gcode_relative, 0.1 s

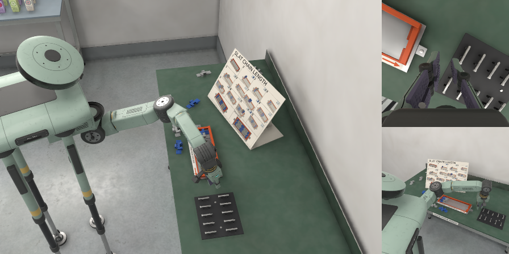R 594 -494 952, 24 4 -97, 15 -99 0, 20. Base. Camera 70 -1339 2349, 30 61 -73, 90 -44 -1

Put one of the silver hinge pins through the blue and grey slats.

G91 G1 X-2.9 Y-9.0 Z-4.0 A0.1 B-0.5 C-6.9 S20.2
